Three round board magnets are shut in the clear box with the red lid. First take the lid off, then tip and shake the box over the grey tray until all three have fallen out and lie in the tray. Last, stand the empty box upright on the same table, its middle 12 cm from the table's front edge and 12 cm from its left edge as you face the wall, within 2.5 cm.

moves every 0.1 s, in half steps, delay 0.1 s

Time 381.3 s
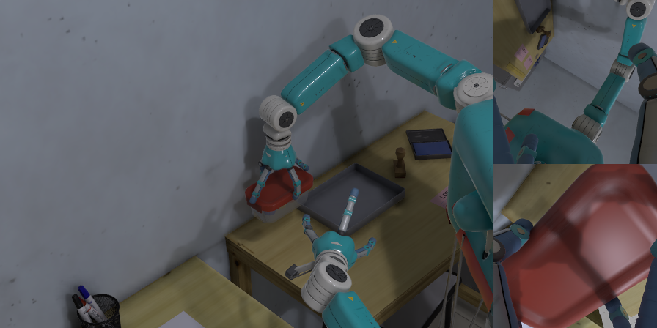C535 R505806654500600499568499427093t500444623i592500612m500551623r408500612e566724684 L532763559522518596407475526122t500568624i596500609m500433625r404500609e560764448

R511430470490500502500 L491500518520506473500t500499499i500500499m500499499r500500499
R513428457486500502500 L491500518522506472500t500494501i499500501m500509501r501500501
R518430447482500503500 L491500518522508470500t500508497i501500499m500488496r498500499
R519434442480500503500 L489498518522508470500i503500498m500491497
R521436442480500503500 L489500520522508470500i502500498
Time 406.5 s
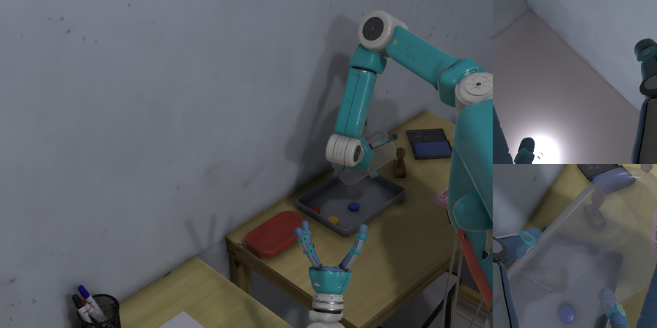C535 R562813689533564569545554429076t500454622i595500609m500544623r405500610e572722688 L529757553511423563429539559126t500573623i596500609m500427623r404500608e576795470

R496490472466496514500
R491498447467492511500
R488504425467488511500
R484508409469486509500
R482512402473484508500
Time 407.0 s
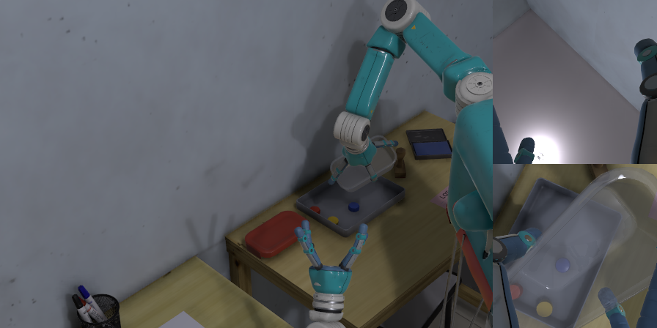C535 R559813675519588544545532417076t500454622i595500609m500543623r405500610e582717692 L529757553511423563429539559126t500573623i596500609m500427623r404500608e576795470

R481516396475484506500e448512478
R481516396475484506500e445514474
R481514396475484506500e447516474
R482514398475484506500e449522472
R482516398475484508500e448526468
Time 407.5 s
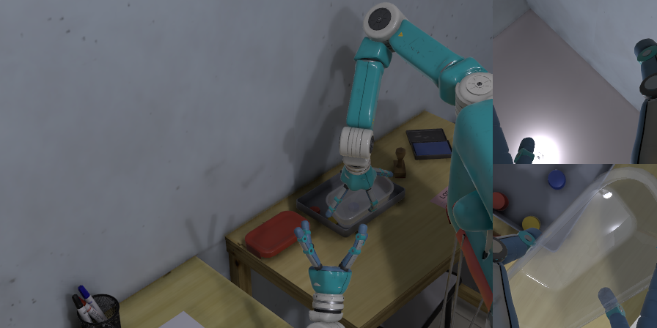C535 R554818646508597524556515419076t500454622i595500609m500543623r405500610e568721686 L529757553511423563429539559126t500573623i596500609m500427623r404500608e576795470

R482518398475484508500e450528467
R482522402475484506500e452532463
R484530409479486505500e454538463 Le500500500
R488548435485490504500e462548466
R494562462490494502500e476554475
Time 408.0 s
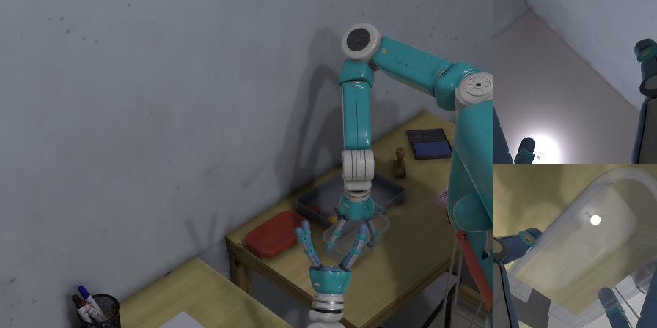C535 R549826619501600503567502425076t500454622i595500609m500543623r405500610e555731675 L529757553511423563429539559126t500573623i596500609m500427623r404500608e576795470

R498560486494498501500e487548484
R499550496e492536489
R502536500
R502522502
R502510502
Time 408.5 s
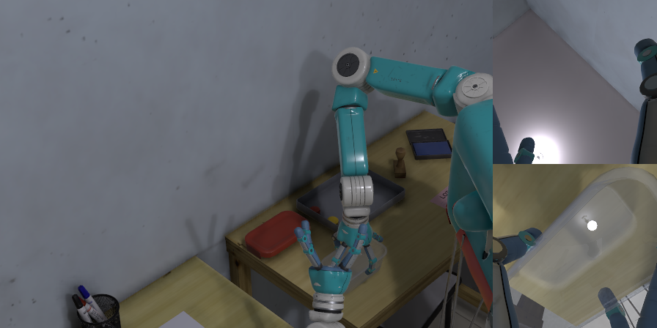C535 R548840616500600500568499427076t500454622i596500609m500543623r405500610e553740672 L529757553511423563429539559126t500573623i596500609m500427623r404500608e576795470

hold
hold
Rt500520498i496500503m500466489r504500503
R502502502t500507500i499500501m500488499r501500501
R502500502t500499500i500500501m500501500r499500500
Rt500498500m500502500
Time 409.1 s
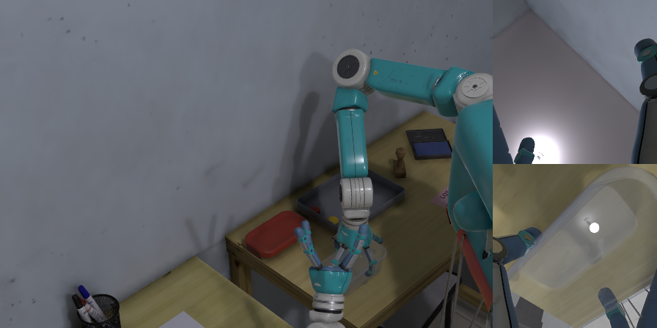C535 R548840616500600499568499427078t500453622i596500608m500544623r404500609e553740673 L529757553511423563429539559126t500573623i596500609m500427623r404500608e576795470

R502498502t500497500i499500501m500502500
R502496502t500497500i500500499m500503500r499500500
Rt500489500i500500499m500512500r499500499
R500492500t500481500i499500500m500520500
R500480500t500480501i501500499m500523500r501500501
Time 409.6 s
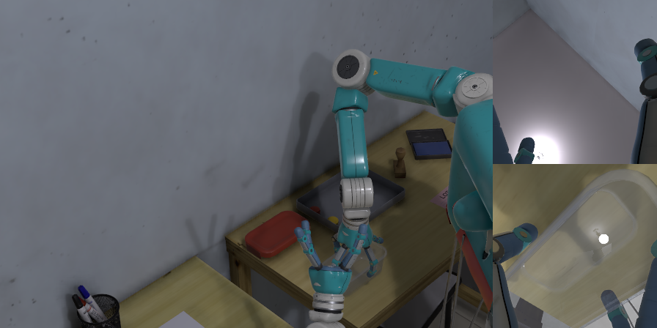C535 R548840616500600500568499427097t500443622i596500609m500554623r403500608e553740673 L529757553511423563429539559126t500573623i596500609m500427623r404500608e576795470

R500468500t500488501i502500498r501500501
R502454500
R502442502m500501500
R506428509e515446518
R509420517e526438524
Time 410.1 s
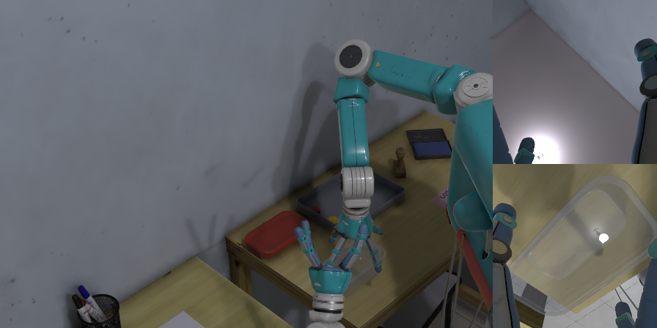C535 R548829617500600500568500426126t500427624i594500610m500573623r404500609e556730676 L529757553511423563429539559126t500573623i596500609m500427623r404500608e576795470

R514418524e540440532
R515422530e548444533
R515434530
R515444528
R512456522
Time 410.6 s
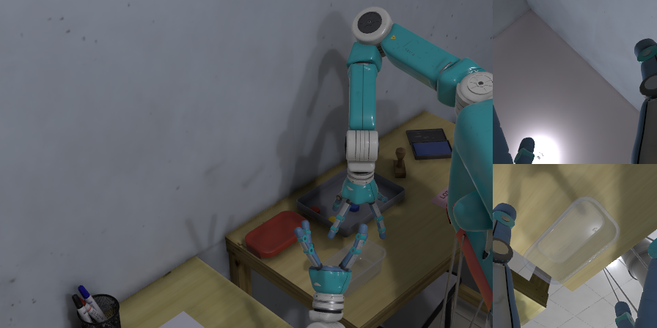C535 R551809624500600500568500426126t500427624i594500610m500573623r404500609e568716685 L529757553511423563429538559126t500573623i596500609m500427623r404500608e576795470

R506466515
R503482508
hold
hold
R502498500
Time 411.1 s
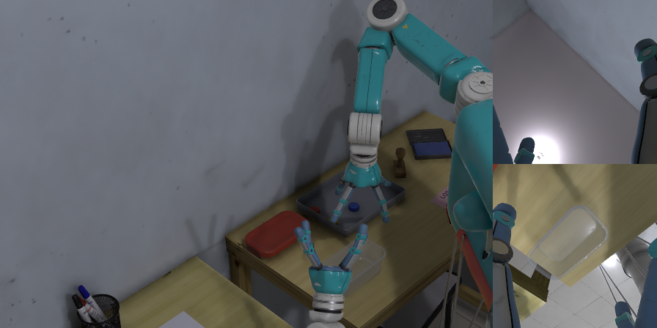C535 R552803627500600500568500426126t500427624i595500610m500573623r404500609e572714687 L529757553511423563429539559126t500573623i596500609m500427623r404500608e576795470

hold
hold
hold
hold
hold
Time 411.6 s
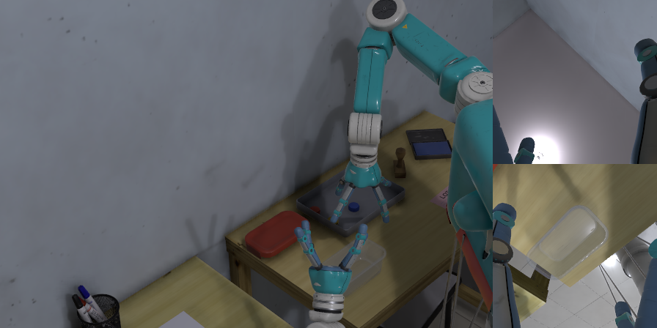C535 R553803627500600500568500426126t500427624i595500610m500573623r404500609e572714687 L529757553511423563429539559126t500573623i596500609m500427623r404500608e576795470

hold
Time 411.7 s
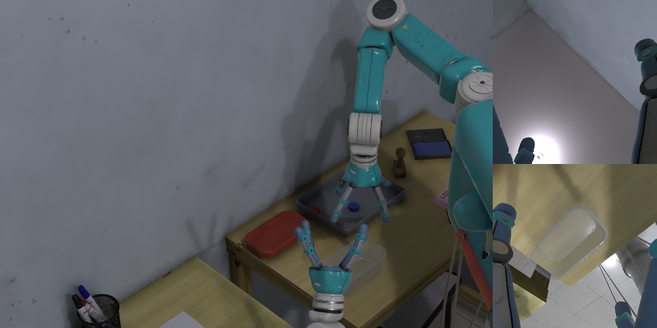C535 R553803627500600500568500426126t500427624i595500610m500573623r404500609e572714687 L529757553511423563429539559126t500573623i596500609m500427623r404500608e576795470

hold
hold
hold
hold
hold
hold
hold
hold
hold
hold
hold
hold
hold
hold
hold
hold
hold
hold
hold
hold
hold
hold
hold
hold
hold
hold
hold
hold
hold
hold
hold
hold
hold
hold
hold
hold
hold
hold
hold
hold
Ri501500499
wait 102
done
